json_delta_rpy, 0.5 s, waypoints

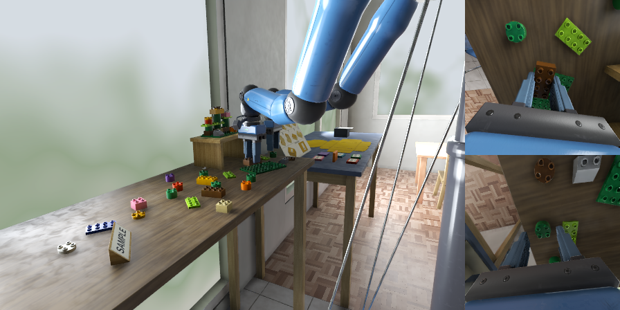R 581 -293 957, 0 0 -100, -11 99 0, 50. L 499 -19 967, 0 1 -100, 99 -16 0, 30. Base. Camera -88 787 1198, 63 -75 -21, -77 -64 -4

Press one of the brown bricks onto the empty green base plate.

{"right": {"position": {"x": -0.3, "y": 0.5, "z": 0.8}}, "left": {"position": {"x": 4.9, "y": -31.1, "z": -21.6}, "rotation": {"roll": -0.3, "pitch": -0.3, "yaw": -4.9}, "grip": 0.01}, "base": {"forward": -0.1, "left": 0.0, "turn_left": 0.0}}
